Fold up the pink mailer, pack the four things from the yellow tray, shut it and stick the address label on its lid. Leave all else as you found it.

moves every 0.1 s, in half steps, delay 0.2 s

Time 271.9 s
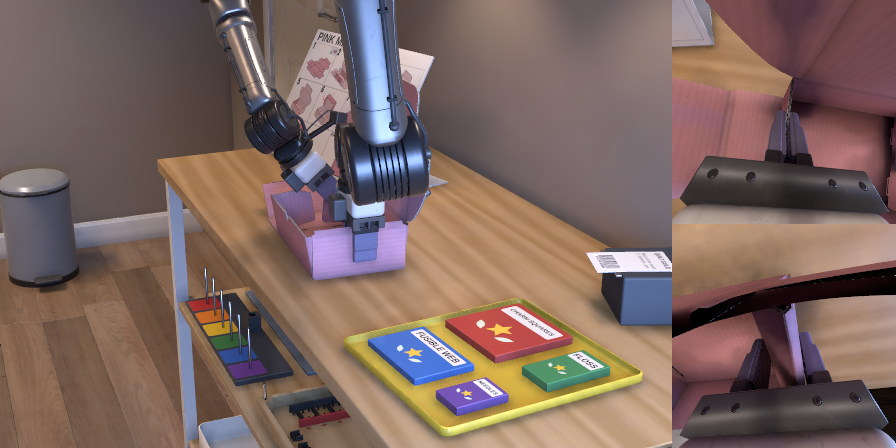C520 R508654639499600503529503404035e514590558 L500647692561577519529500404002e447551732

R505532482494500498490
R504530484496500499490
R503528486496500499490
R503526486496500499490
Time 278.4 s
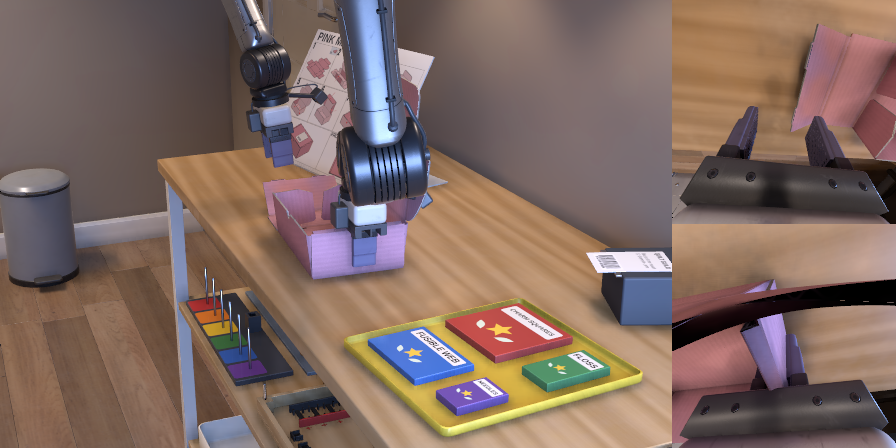C520 R509657637500600501529501404009e514591558 L471641730506600501527500404060e442521745

L496516509
hold
hold
hold
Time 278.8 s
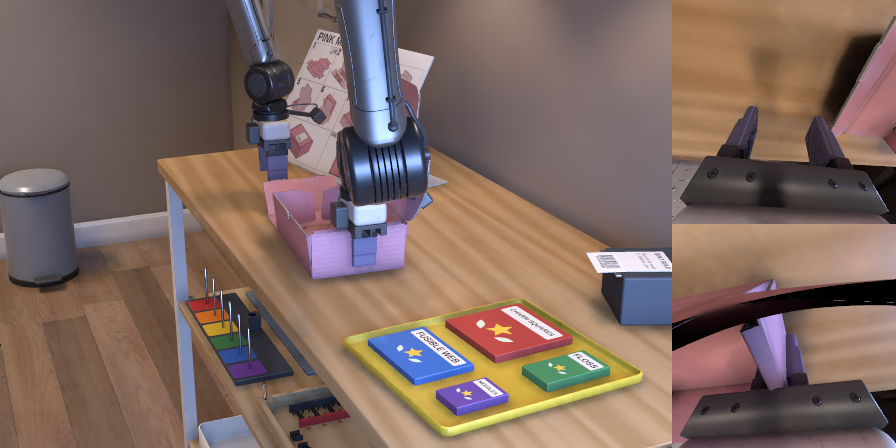C520 R509657637500600501529501404009e514591558 L469649735501600500527500404060e445525745

hold
L498502495
hold
hold
hold
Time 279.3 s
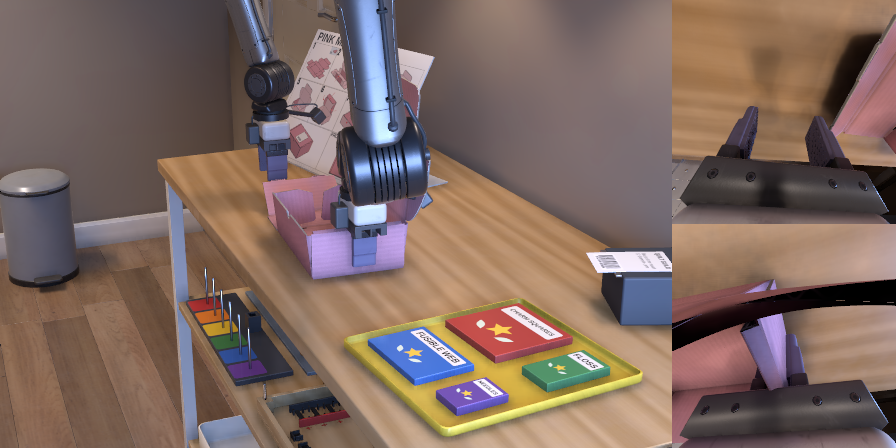C520 R509657637500600501529501404009e514591558 L468649735501600500528500404060e445525744

L501514485499498502500
L502522471499496502500
L507508464
L509486465
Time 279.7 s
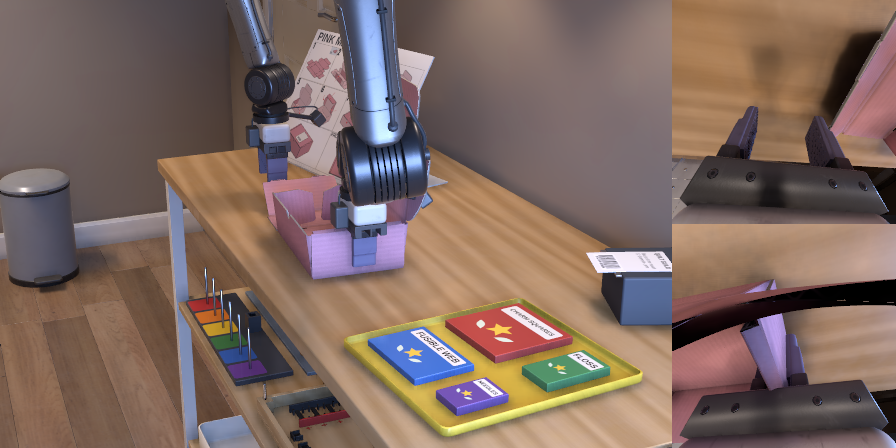C520 R509657637500600501529501404009e514591558 L469651732500600500529500404060e446527744

L513482454494500498500
L514490447491500496500
L514506452481500493500
L513522454473500492500e530516499
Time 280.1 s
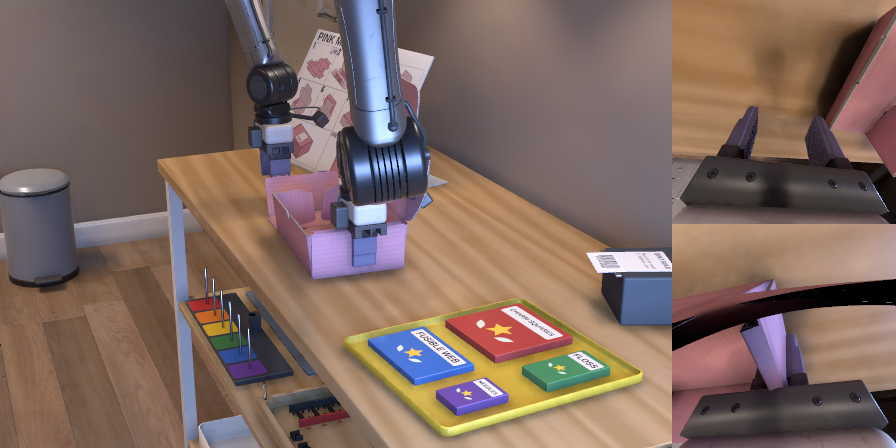C520 R509657637500600500529500404009e514591558 L471648724501600497529497404059e445526744

L510532461473500492500
L506538466474500495500
L508540469479502494500
L513522483486502492500
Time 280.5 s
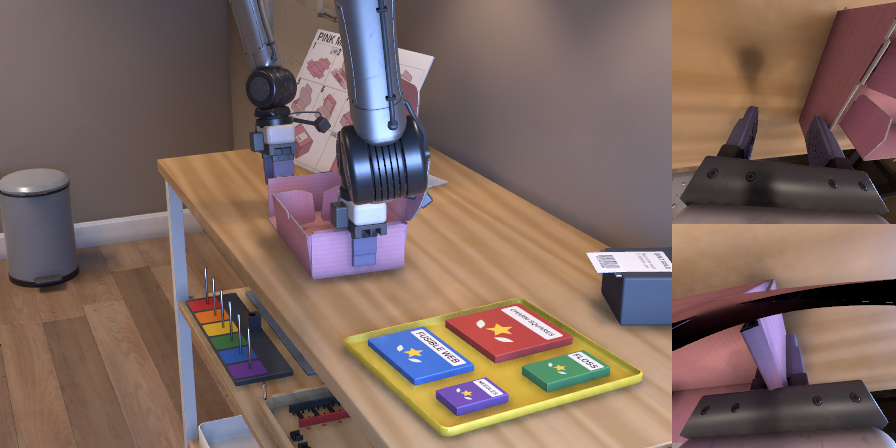C520 R509657637500600500529500404009e514590558 L472651716507597476529475408060e454528744

L507496494489500496500e549494501
L508488490488500498500e512492502
L506486485488500498500e490494503
L506486483487498495500e495494502
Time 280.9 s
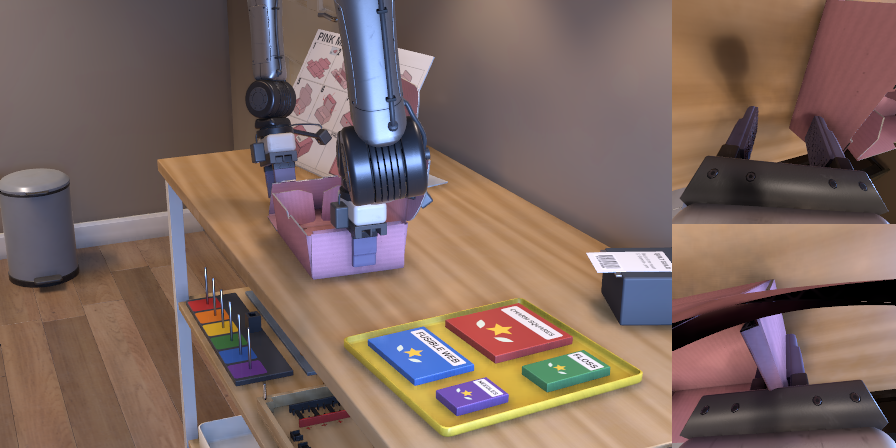C520 R509657637500600500529500404009e514590558 L474652713510593466527464411060e465529744

L507486475482498495500e502496501
L514480458473500492500e503502499
L519476443466500489500e499506497
L520478435464500488500e491514496
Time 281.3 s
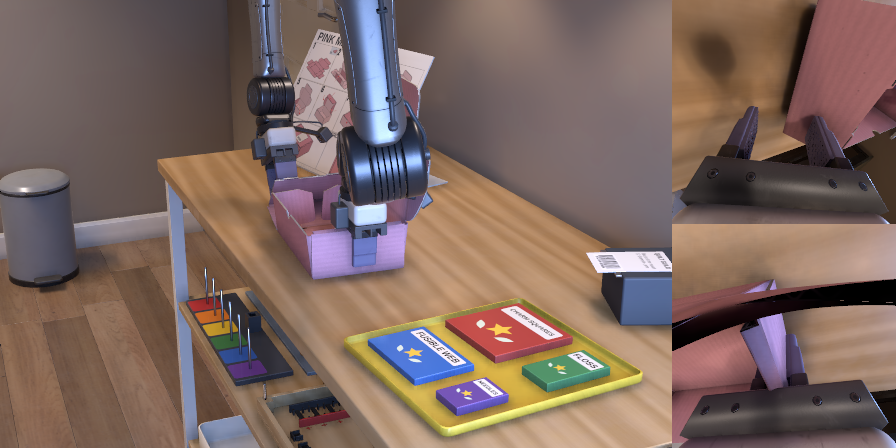C520 R509657637500600501529501404009e514590558 L476649708514587453526451417060e465528744

L519480434469500491500e487516495
L516480442482500495500e488508498
L514482447498500499503e487498501
L514484452514500503500e486492503
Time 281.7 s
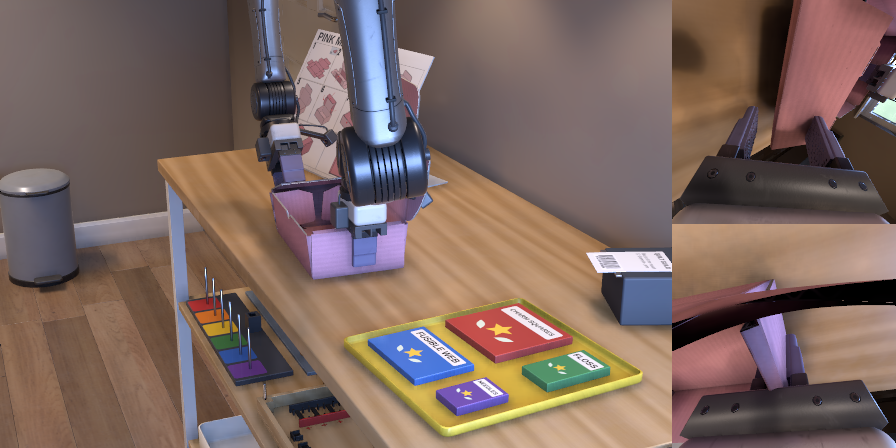C520 R509657637500600500529500404009e514590558 L480643694519575436522433429060e463530744

L513488454525500507506
L514494456532500510500
L512504462534500511504
L507512475534500511500
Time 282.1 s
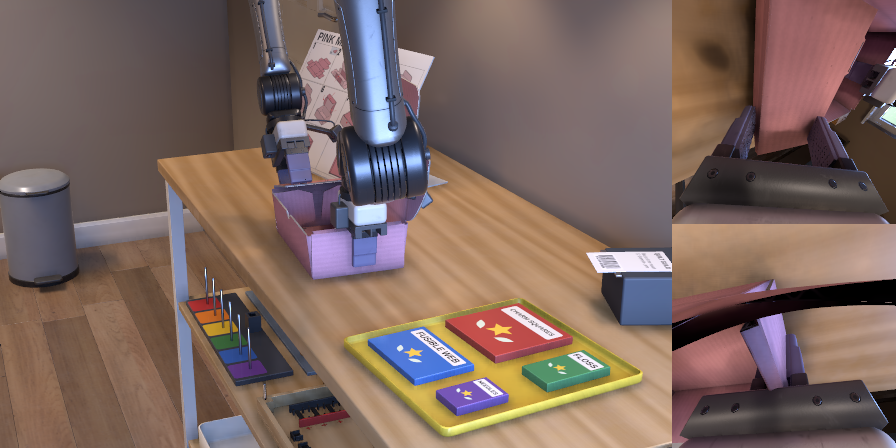C520 R509657637500600500529500404009e514590558 L483641686515585449525447419066e462529744

L502518488536500512495e515528489
L501520496536500512500e508532486
L498520499536500512490e506534485
L499520502537500510500e506538483
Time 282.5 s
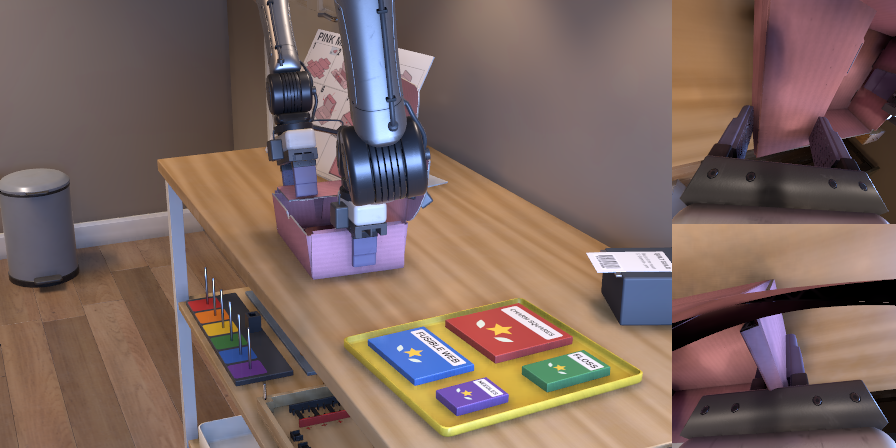C520 R509657637500600500529500404009e514590558 L484644682508596473528472408068e465535742

L499522504532500510495e509538482
L498522506525500507500e515530484
L497524507516500504491
L497524507507500503500
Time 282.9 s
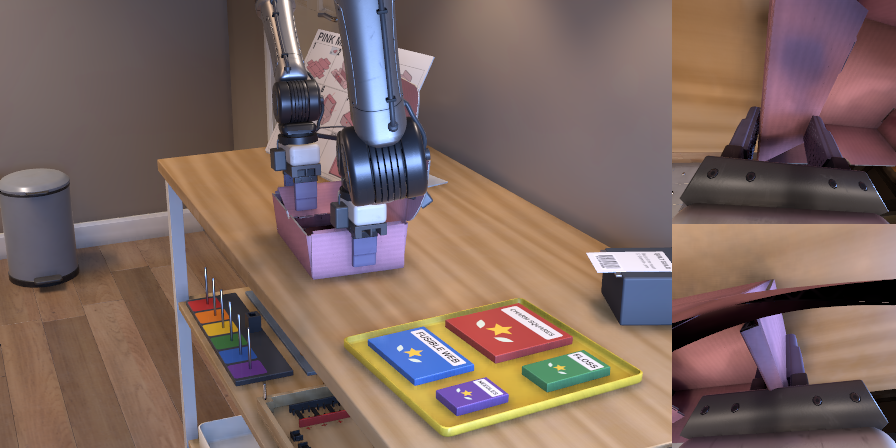C520 R509657637500600500529500404009e514591558 L483649684501600498529498404051e468542738

L495522507502500501489
L495520507
L497518507500500500496
L498520506
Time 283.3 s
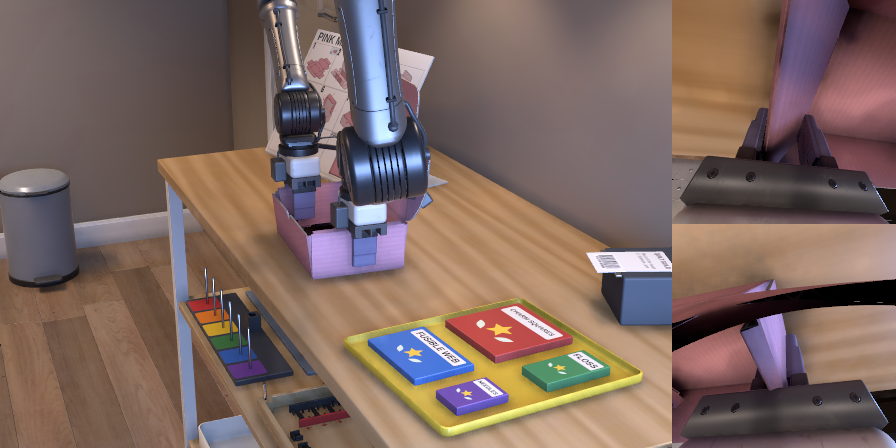C520 R509657637500600500529500404009e514591558 L483653685501600499529499404034e469545737

L499522504
L497520501
L497516501
L497516501
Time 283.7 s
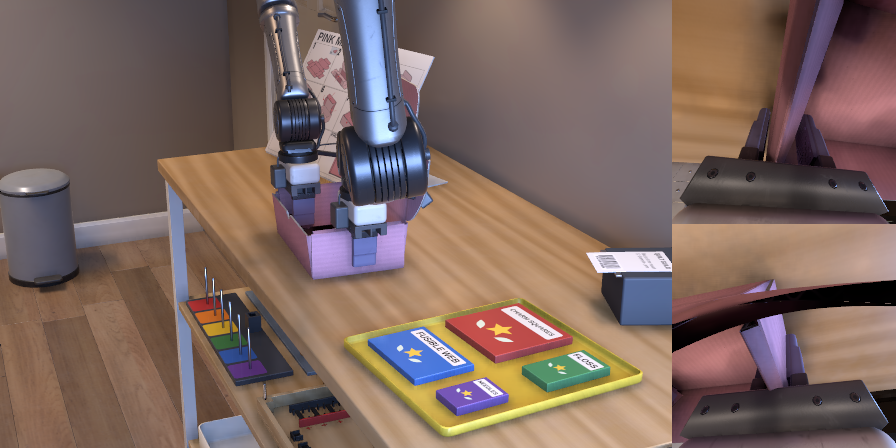C520 R509657637500600500529500404009e514590558 L483656685500600499529499404034e469546736

L497518501502500501490
L497520503
L498520506500500500480
L496520509
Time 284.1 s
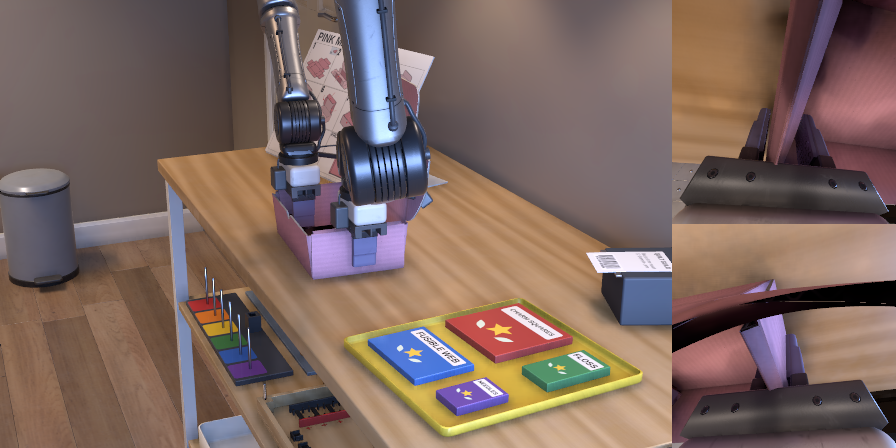C520 R509657637500600500529500404009e514590558 L483656685500600500529500404032e470547735

L496520511498500499490
L496520509496500499490
L497520507496500499491
L498518506498500499491
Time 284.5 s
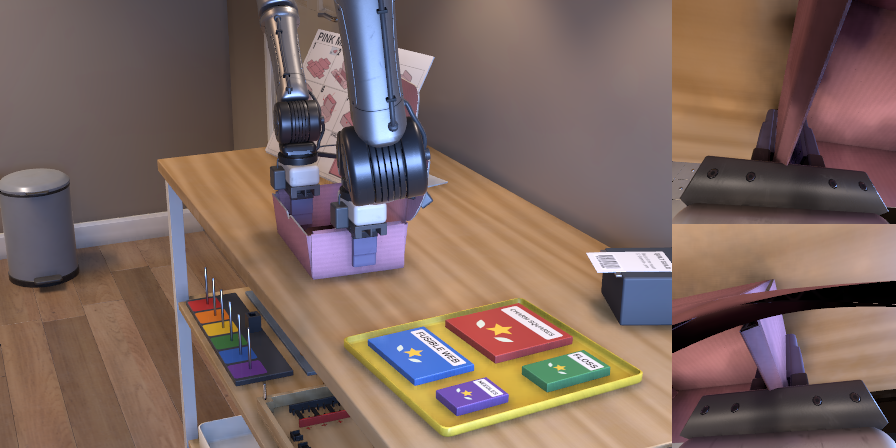C520 R509657637500600500529500404009e514591558 L482656687500600500529501404017e469546736

hold
hold
L498516499
hold
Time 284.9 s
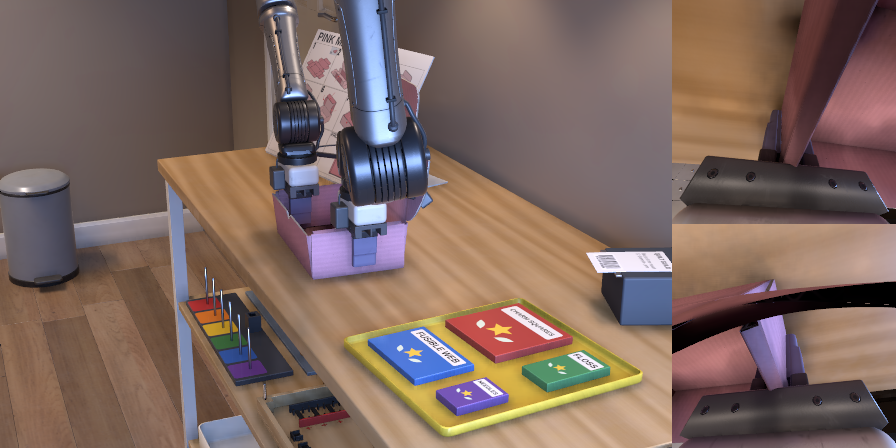C520 R509657637500600500529500404009e514591558 L482656688500600501529501404010e469546736

L498516499498500499497
hold
hold
hold
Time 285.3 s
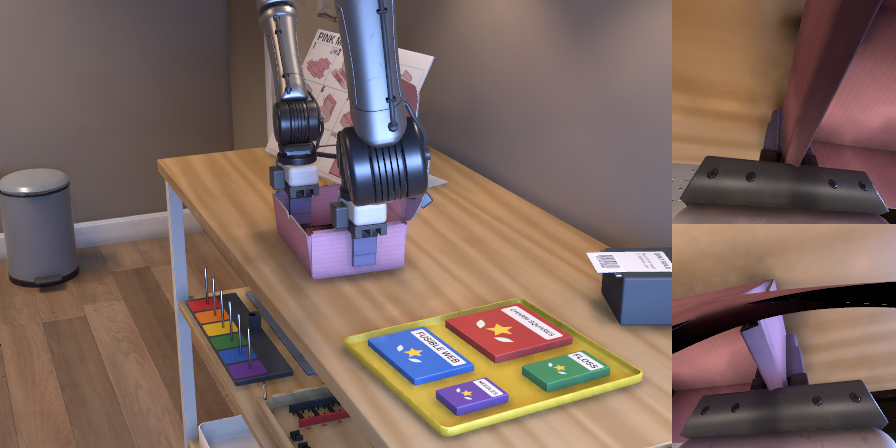C520 R509657637500600500529500404009e514591558 L482657688500600500529500404009e469546736

hold
R500520496 L499522497500500500500
R498526499498498499500 L498528499
R499532497496498499500 L497532501504500501500
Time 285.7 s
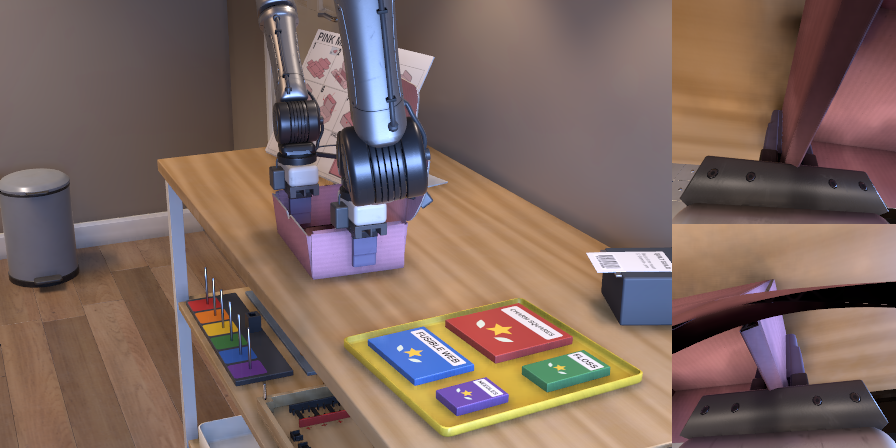C520 R509657637500600500529500404009e514590558 L482657688500600501529501404009e469546736

R500536496493498497504 L497534501507500503503
L497534501
R498500499502500501500 L499500497500500500500
R499500497500500500500
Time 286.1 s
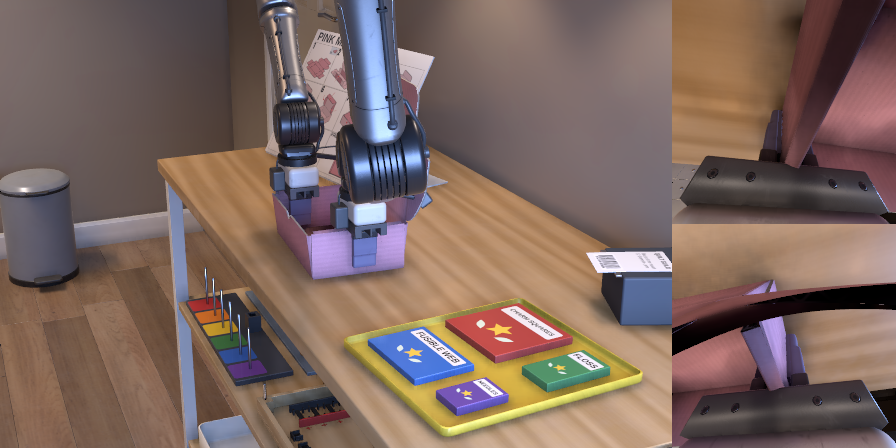C520 R509657637500600498529498404009e513590559 L482657688500600502529502404009e469546736

hold
hold
hold
R498508499500500500504 L498508499498500499505
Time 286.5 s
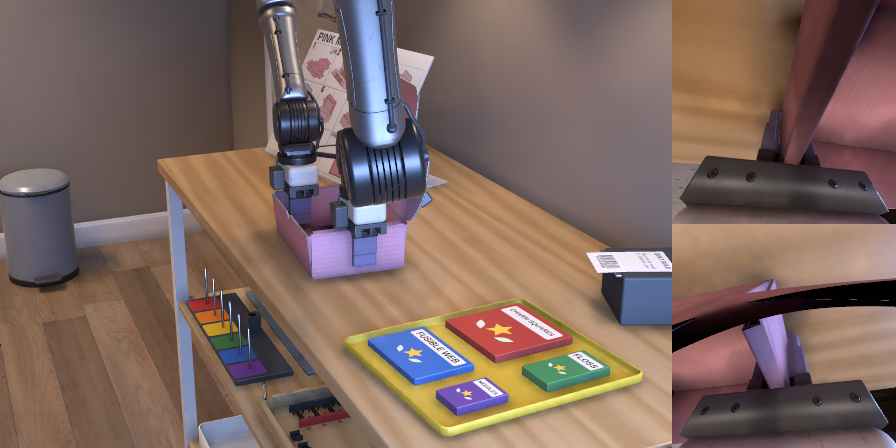C520 R509656637500600499529499404013e513591558 L482656688500600501529501404012e469546736

R498512499 L498512499
R498516499 L498516499
R498520499 L498520499
R498524499 L498524499
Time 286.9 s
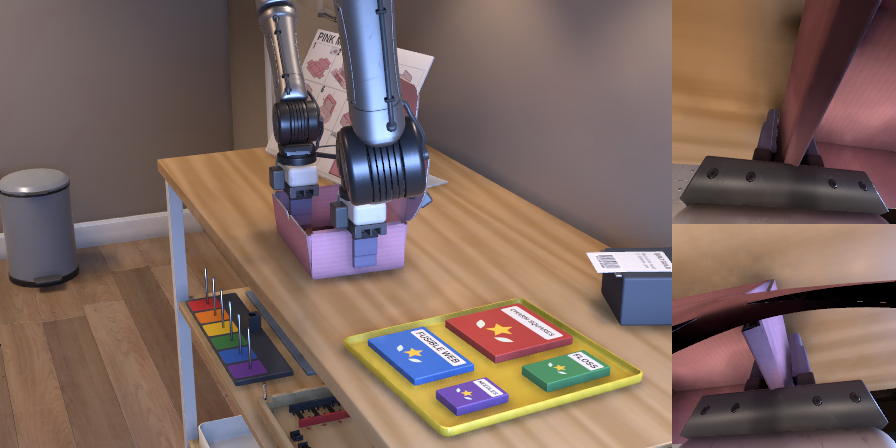C520 R509657637500600500529500404017e513590558 L482657688500600500529500404017e469546736

R499526497 L498526499
R499528497 L498528499
R499530497 L497530501
hold
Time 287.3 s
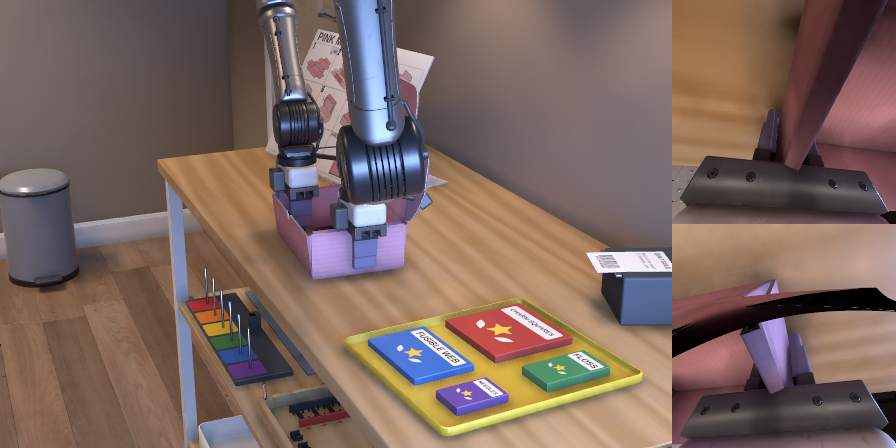C520 R509657637500600501529501404017e513590558 L482657688500600500529500404017e469546736

R499500497500500500500 L499500497500500500500
hold
hold
hold
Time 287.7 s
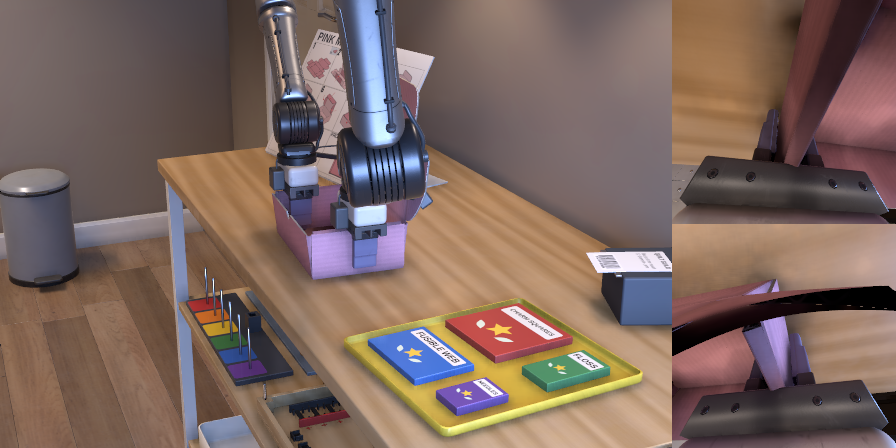C520 R509656638499600502529502404017e513591557 L482657687500600500529500404017e468546736

hold
R499508497496500499492 L497510501500500500492
R500512496494500498500 L497512501
R498516495 L497516501
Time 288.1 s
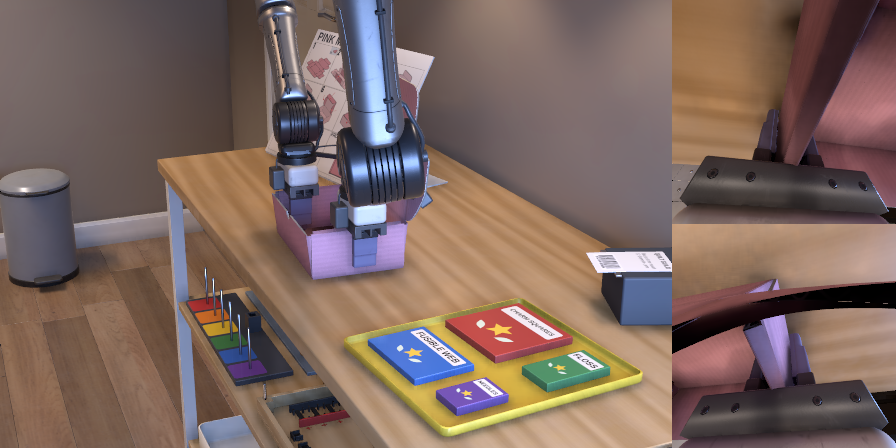C520 R509657637500600501529501404017e513591558 L482657687500600500529500404017e468546736

R497520497 L497520501
R497524497 L497524501
R499528497 L497526503
R499530497498500499497 L497528501
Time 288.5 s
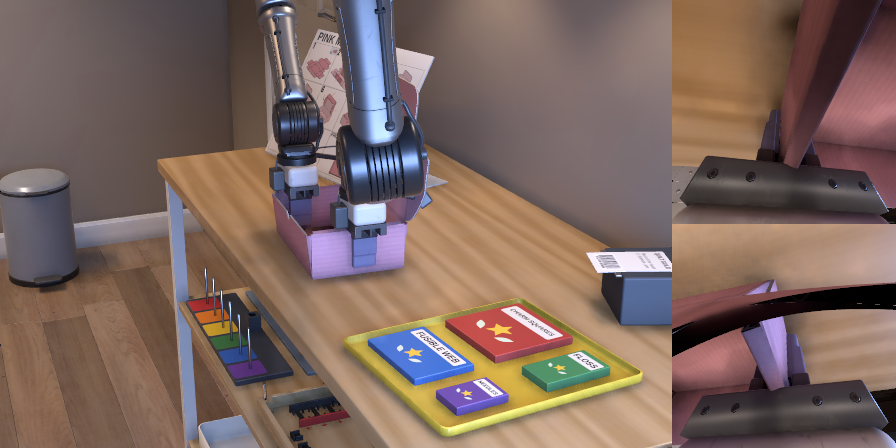C520 R509657637500600499529499404011e513590558 L482657687500600499529499404012e468546736

R499530497498500499507 L497530501
L497530501502500501497
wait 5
R497530497496500499504 L497530503504500501496
R498530495 L497530503506500502504
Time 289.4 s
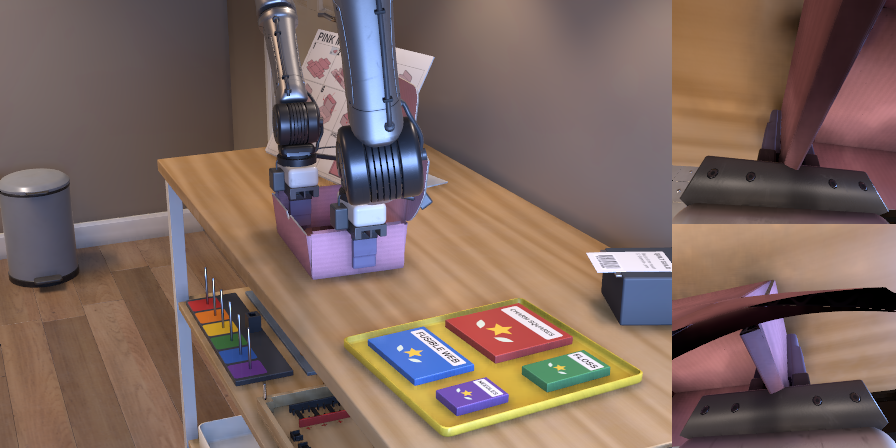C520 R509657637500600499529499404011e513591558 L482657688500600499529499404011e469546736

R498530495494500498500 L496530505506500502500
R498530493493500497500 L498530506507500503500
hold
hold
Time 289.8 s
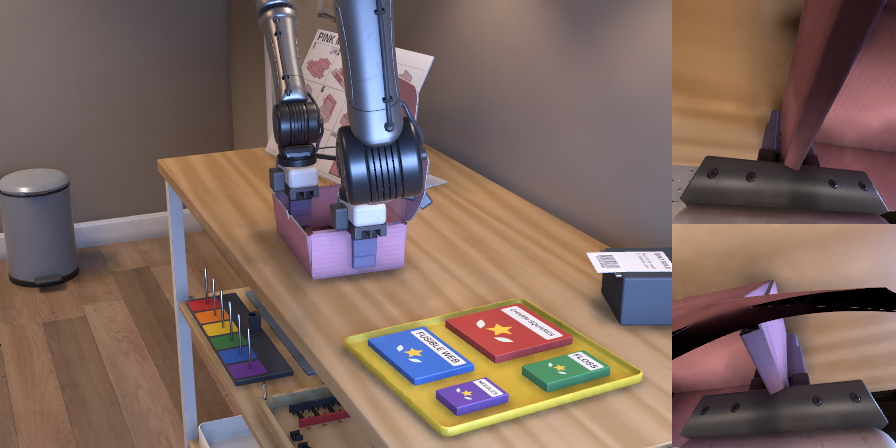C520 R509657637500600499529499404010e513591559 L482657688500600501529501404011e469547736

hold
hold
L496528505506500502504
hold
hold
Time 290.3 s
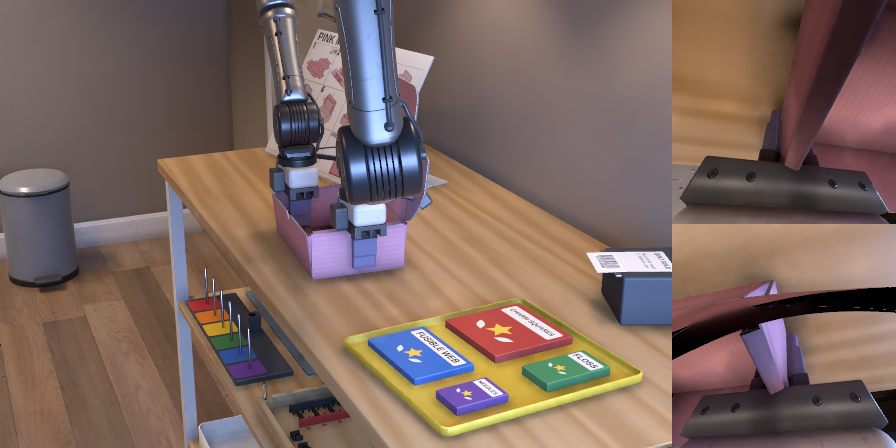C520 R509657637500600499529499404010e512591559 L482657688500600501529501404010e469547736

R498518495496500499500 L497518501502500501500
R502506494500498500500 L502506494498500499500
R521502478 L519502477498498499500
R545500459500496500500 L542500456498496499500
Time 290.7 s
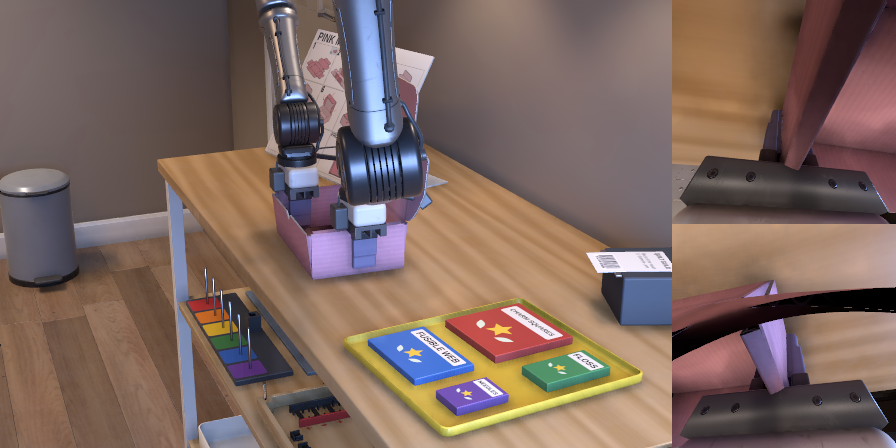C520 R509657637500600499529499404009e513591558 L482657688500600501529501404009e469547736

R563500447498496499500e541492454 L558500443
R563500447498496499500e541490454 L559500445500496500500
R559500452e537490454 L554500448
R555502450500496500500e534490455 L551500449500496500500
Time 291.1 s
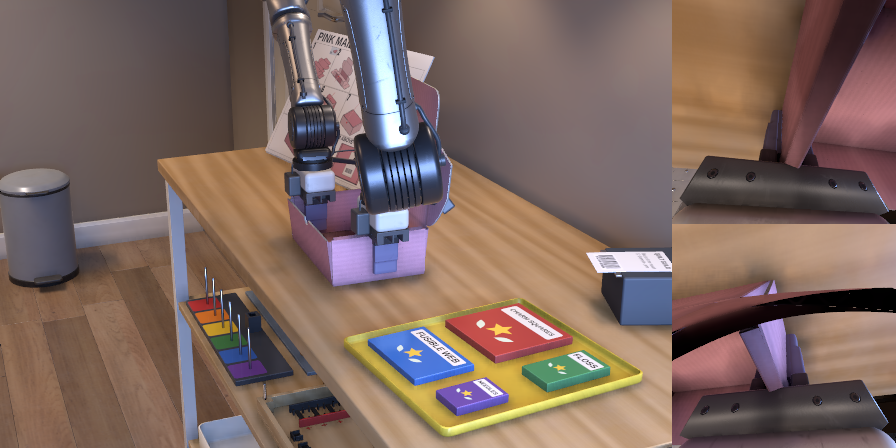C520 R520657627500600499531499405009e520590548 L492657677500600500531500405009e477551731

R560504450 L553502445500496500500
R560504450498496499500 L555504446500496500500
R559506452498496499500 L554506448500496500500
R553508456500496500517 L550508453500496500517
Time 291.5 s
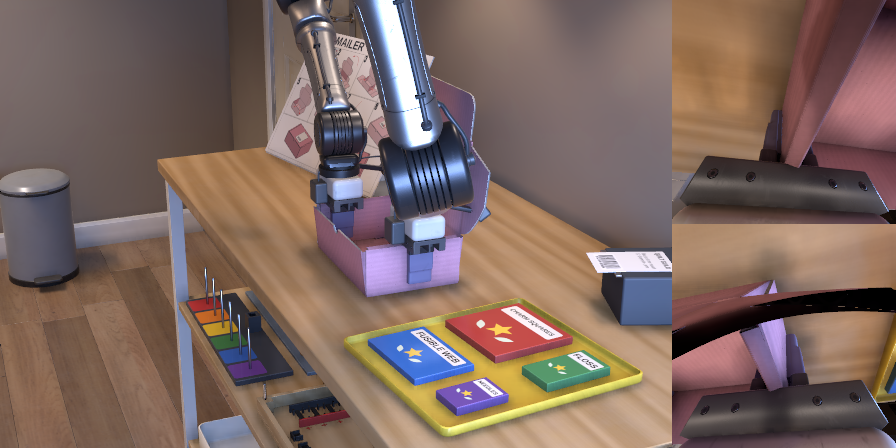C520 R533657617500600499534499406009e527588539 L503657666500600500534500406009e486556725

R533508470 L532508467
R512508485498500499500 L512508485
hold
hold
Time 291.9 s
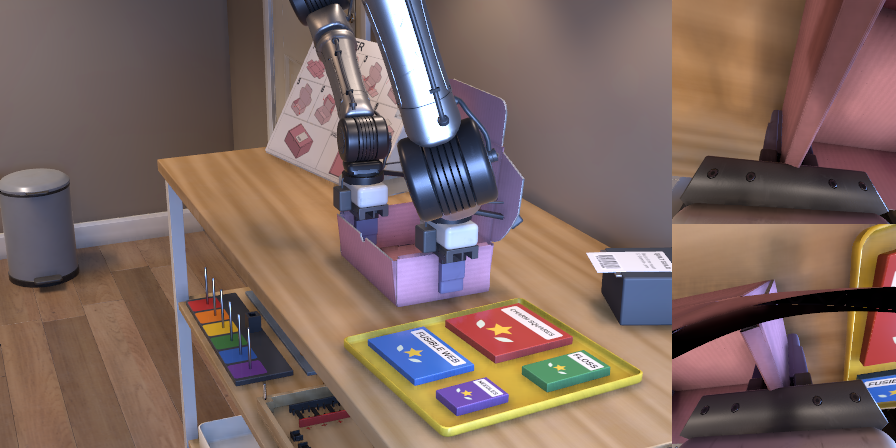C520 R541657611500600500535500407022e531586533 L510657659500600500535500406009e492559720

hold
hold
hold
R497498497 L498498499
R497488497 L498488499
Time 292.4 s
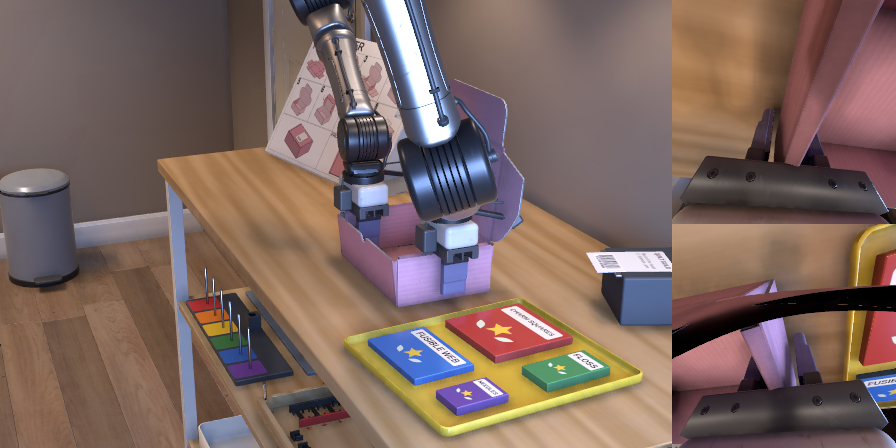C520 R541657611500600499535499406026e531586533 L510657659500600500536500407026e492559720

R496488499 L497488501
hold
hold
hold
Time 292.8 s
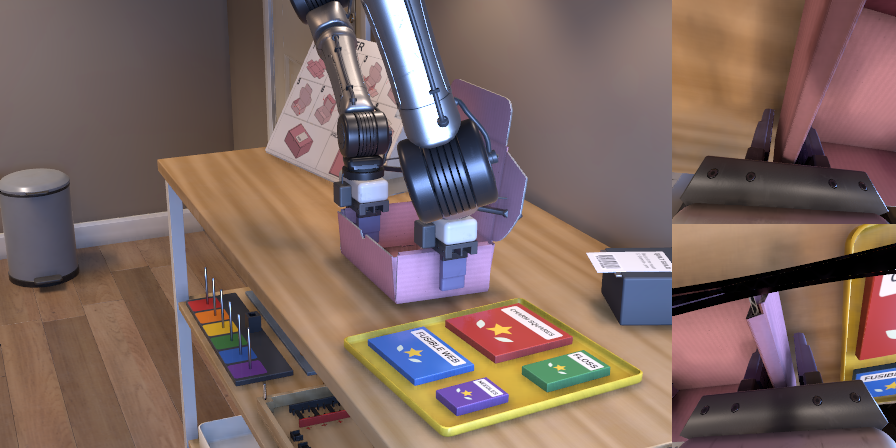C520 R540655610500600499535499406026e531586533 L510655659500600500536500407026e492558721

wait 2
R501506503500500500490 L500506500500500500490
R503510503502498501481 L500510500500502500481
R501508503 L500508500
L500504500502500501500
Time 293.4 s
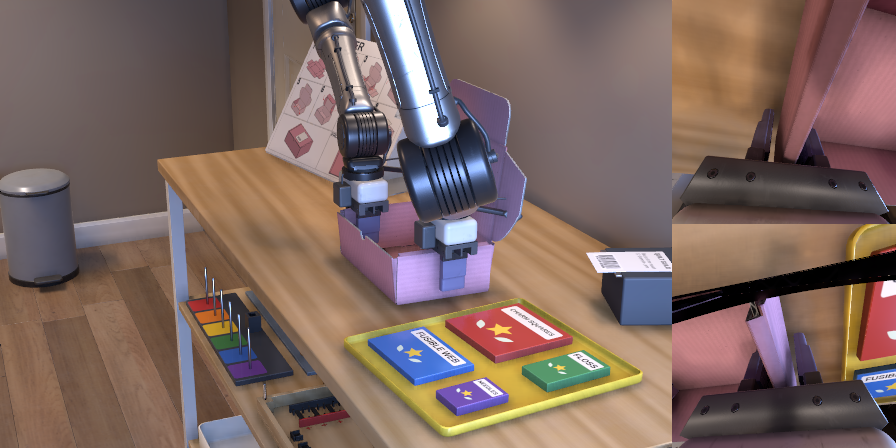C520 R540656611500600500536500407025e531586533 L510656659500600500535500406024e492558720

R500502500
hold
R499502502500500500500
hold
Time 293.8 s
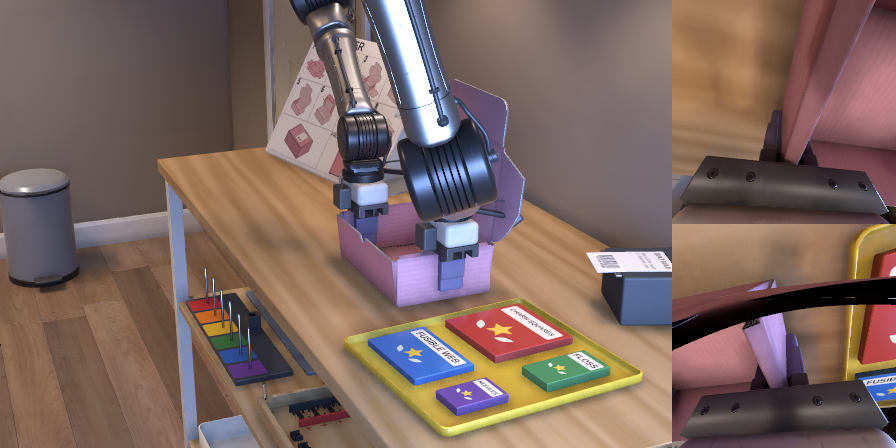C520 R541656611500600500536500407009e531586533 L510656659500600500535500406009e492558720

hold
R499506502 L500506500
R499510502498500499504 L499510502502500501504
R500516500496500499500 L499516502504500501500
R501520498494500498500 L499520504506500502500
R501522498494500498500 L499522504506500502500
R501522496494500498500 L499520504506500502500
R501522498 L499522504
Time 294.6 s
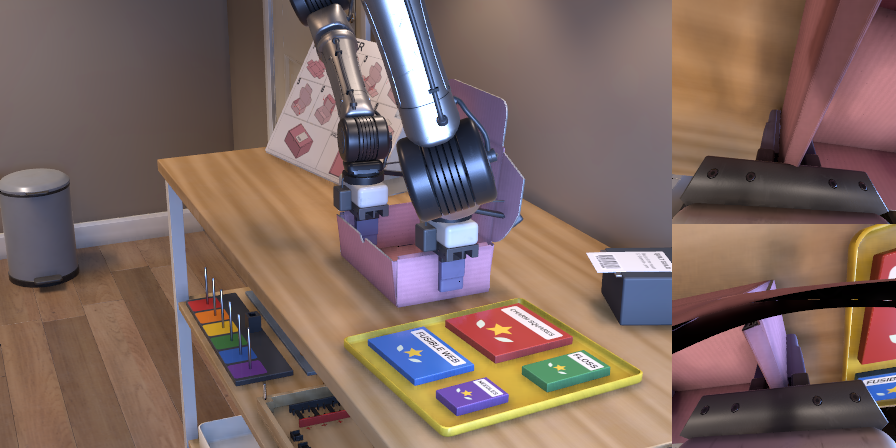C520 R541657610501600498535498407013e531586534 L510657659499600502535502406013e492559719

R501524498 L499524504
R501526498496500499500 L499526504
hold
R501528498 L499528504
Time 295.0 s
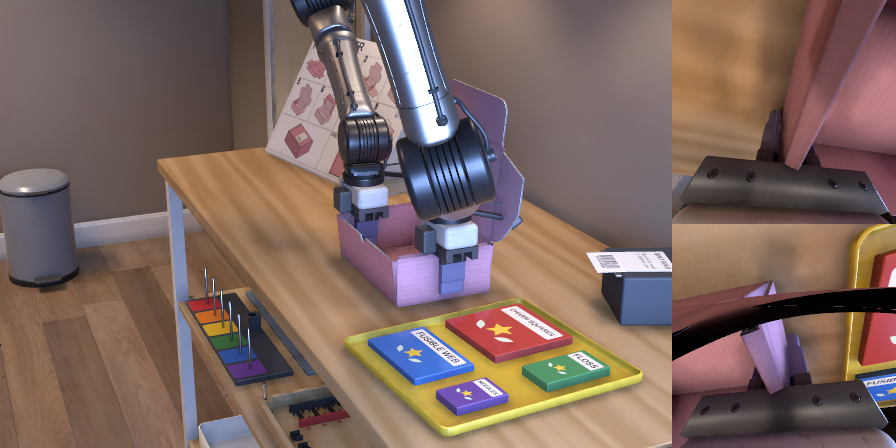C520 R541657610501600498536498407013e530586534 L510657660499600503535503406013e492559719

hold
hold
hold
hold
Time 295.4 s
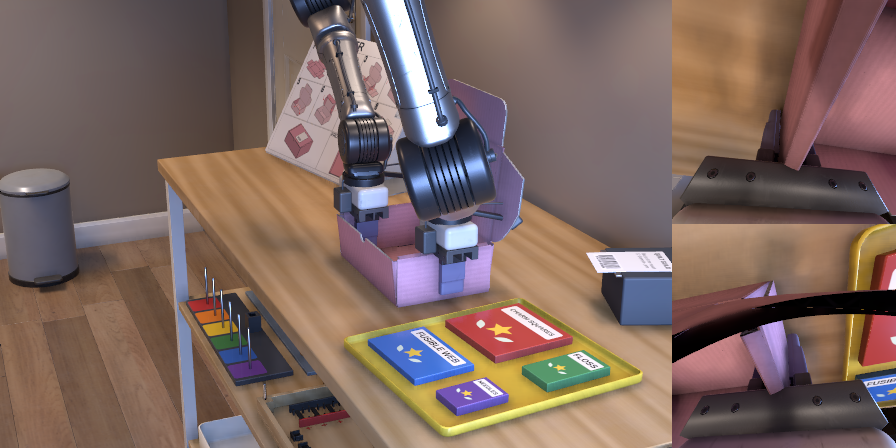C520 R541657610501600498536498407013e531586534 L510657660499600503535503406013e492559719

R501530498 L499528504
L499530504
hold
R501532498
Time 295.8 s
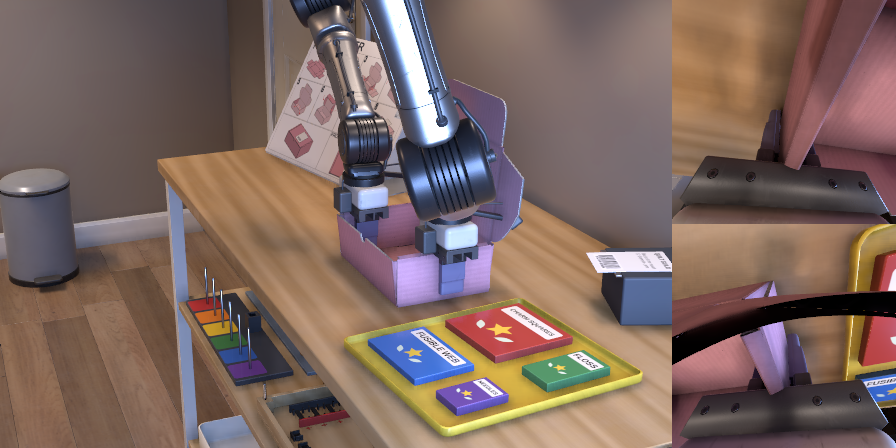C520 R541657610501600498536498407013e531586534 L510657660499600503535503406013e492559719

L499532504
hold
hold
hold
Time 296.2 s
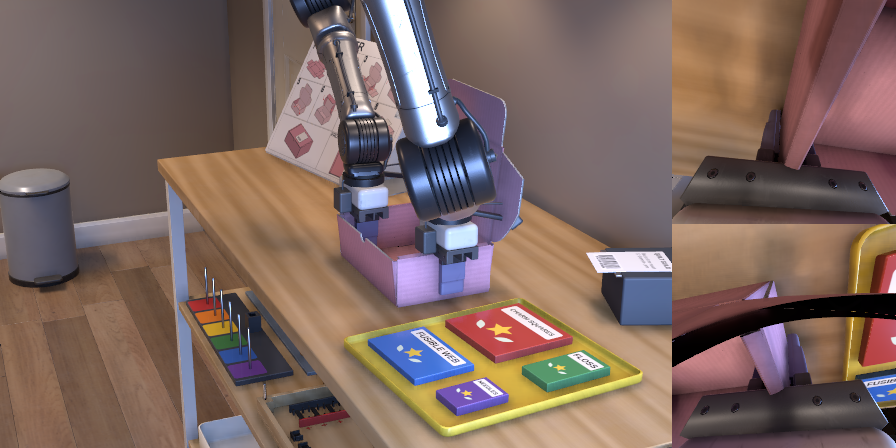C520 R541657610501600498536498407013e530586534 L510657660499600503535503406013e492559719

hold
hold
hold
R496528494493500497509 L499528504507500503509
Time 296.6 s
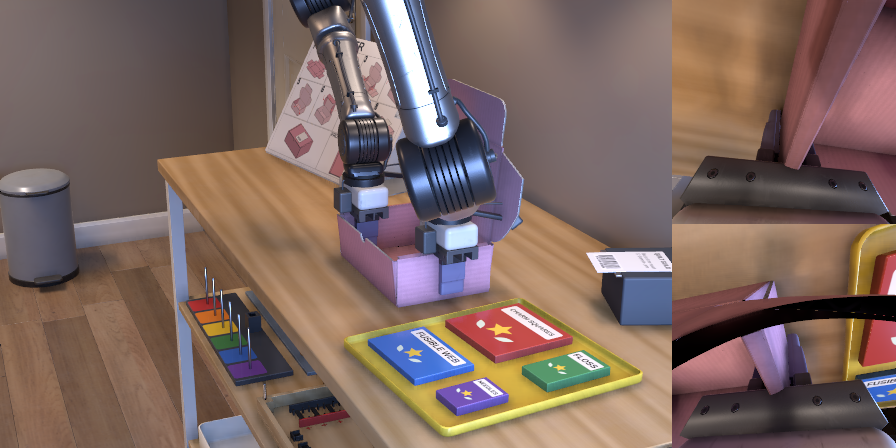C520 R541657611501600498536498407013e530586534 L510657660499600503535503406013e492559719

R492526493489500496500 L498524506509500504500
R492524493487500495500e501502520 L498524506511500504500
R492524493485500494500 L498522506513500505500
R492524493485500494500 L497524507517500506500
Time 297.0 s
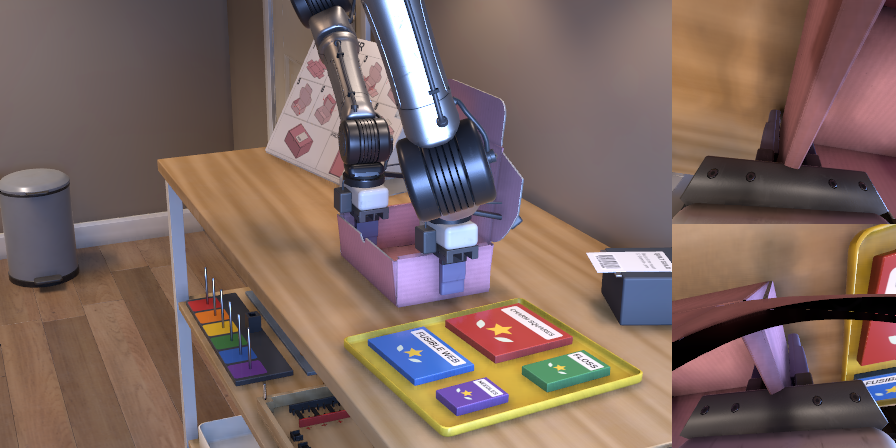C520 R541657610502600495536494407022e531587535 L510657660498600505535506407014e493560718

R492524493485500494500 L498524506515500506500
R491526495 L499524504511500504500
R491528495 L499526502
R491530495 L499528502
